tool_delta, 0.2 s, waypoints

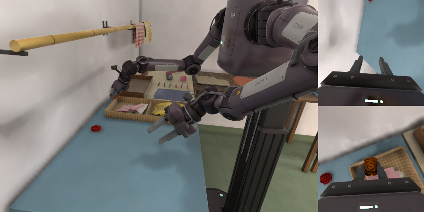R -235 443 1114, -46 87 20, 40 0 92, 32. L 13 359 576, -75 66 5, 66 74 11, 49. Base. Camera 547, 2 40 91, 100 -6 0

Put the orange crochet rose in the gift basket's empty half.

R501518505503499494498 L500500500500500500500 B500500500
